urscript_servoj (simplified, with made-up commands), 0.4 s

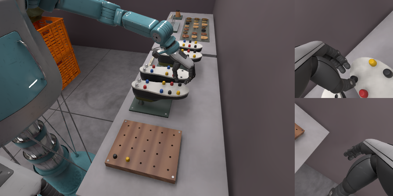R joints 29 34 -29 137 24 -107 46, 407 -197 240, 0 0 -100, 100 0 0, 96, tips 15 -12 123, 21 106 124, 4 106 125. L joints 46 54 -49 83 49 -53 28, 561 393 139, 0 0 -100, -100 -3 0, 24, tips 16 -26 124, 24 -65 125, 7 -65 125. Torso joints 401. Base. Camera 627 -218 586, -26 68 -68, 94 34 -1
right: servoj([0.5100, 0.5988, -0.5018, 2.3900, 0.4192, -1.8667, 0.7954])
right: rq_move(0)
right: set_thumb([0.015, -0.012, 0.123])
right: set_index([0.021, 0.106, 0.124])
right: set_middle([0.004, 0.106, 0.125])
left: servoj([0.8042, 0.9507, -0.8473, 1.4538, 0.8471, -0.9268, 0.4812])
left: rq_move(191)
left: set_thumb([0.016, -0.026, 0.124])
left: set_index([0.024, -0.065, 0.125])
left: set_middle([0.007, -0.065, 0.125])
set_torso([0.401])
set_base([0.000, 0.000, 0.0000])

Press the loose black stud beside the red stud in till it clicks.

right: servoj([0.5135, 0.5957, -0.5048, 2.3857, 0.4177, -1.8673, 0.7947])
left: servoj([0.8217, 0.8911, -0.8544, 1.3428, 0.8523, -0.8898, 0.4227])
left: rq_move(198)
left: set_thumb([0.016, -0.028, 0.125])
set_base([0.000, 0.000, -0.0002])
